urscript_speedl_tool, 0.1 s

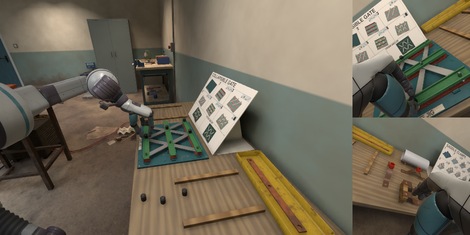R -190 252 57, 0 100 0, 99 0 -17, 119, tips 21 -14 152, 30 130 154, 6 130 155. L -150 376 619, 7 100 1, -98 7 -17, 3, tips 21 -40 153, 24 -73 155, 9 -56 79. Camera 424, -1 43 90, 100 2 0

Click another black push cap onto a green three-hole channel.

speedl(in_tool([0.000, 0.000, 0.000, 0.00, 0.00, 0.00]), a=5) # right
rq_move(0) # right
set_thumb([0.000, 0.000, 0.000]) # right
set_index([0.000, 0.000, 0.000]) # right
set_middle([0.000, 0.000, 0.000]) # right
speedl(in_tool([-0.003, 0.005, -0.064, 0.00, 0.00, 0.00]), a=5) # left
rq_move(248) # left
set_thumb([0.006, 0.009, 0.002]) # left
set_index([-0.002, -0.012, 0.003]) # left
set_middle([0.000, 0.000, 0.000]) # left
